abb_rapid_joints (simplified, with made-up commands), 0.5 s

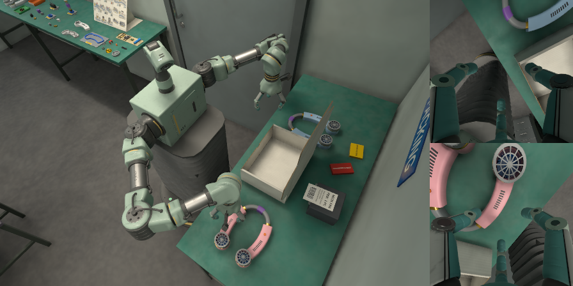R joints 100 45 -94 106 -116 113 27, 464 -226 91, -7 0 -100, -100 5 7, 80, tips 0 -48 147, 41 24 147, -42 24 147. L joints 98 58 -67 126 -125 145 15, 360 274 190, 0 0 -100, 100 0 0, 93, tips 0 55 147, 47 -27 147, -47 -27 147. Torso joints 248. Base. Camera 705 -481 1038, -41 42 -81, 81 58 -10
T_ROB_R: MoveAbsJ [100.3,45.1,-94.4,106.2,-115.8,113.1,26.6], v10, fine, tool0;
T_ROB_R: g_MoveTo 79.6;
T_ROB_R: Set_thumb [0.0,-47.9,146.6];
T_ROB_R: Set_index [41.3,23.7,146.8];
T_ROB_R: Set_middle [-41.6,23.7,146.9];
T_ROB_L: MoveAbsJ [98.5,57.5,-67.1,125.6,-125.2,144.5,15.5], v10, fine, tool0;
T_ROB_L: g_MoveTo 93.5;
T_ROB_L: Set_thumb [0.0,54.8,147.0];
T_ROB_L: Set_index [47.3,-27.5,146.9];
T_ROB_L: Set_middle [-47.3,-27.5,146.9];
Set_torso [248.0];
Set_base [0.0,0.0,0.0];

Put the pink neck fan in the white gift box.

T_ROB_R: MoveAbsJ [99.0,46.0,-95.1,105.3,-116.8,111.7,25.7], v30, fine, tool0;
T_ROB_R: g_MoveTo 80.2;
T_ROB_R: Set_thumb [0.0,-48.2,146.7];
T_ROB_R: Set_index [41.1,24.4,146.6];
T_ROB_R: Set_middle [-42.1,23.6,146.9];
T_ROB_L: g_MoveTo 93.6;
T_ROB_L: Set_thumb [0.0,55.0,147.0];
T_ROB_L: Set_index [47.3,-27.6,146.3];
T_ROB_L: Set_middle [-47.4,-27.6,146.3];
